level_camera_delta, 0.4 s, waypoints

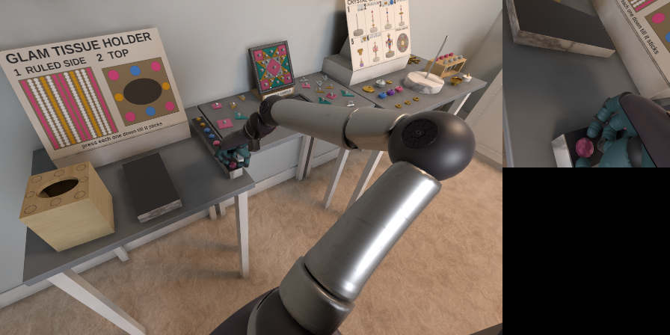R -56 545 551, 0 100 0, -97 0 26, 14, tips 17 27 106, 17 67 107, 6 43 74, -10 40 66, -22 39 60. Base. Camera 578, 0 71 71, 100 0 0

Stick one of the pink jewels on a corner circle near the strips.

R500503500500500500496t501505500i501495500m500500500r501500500l500500500 B500500500
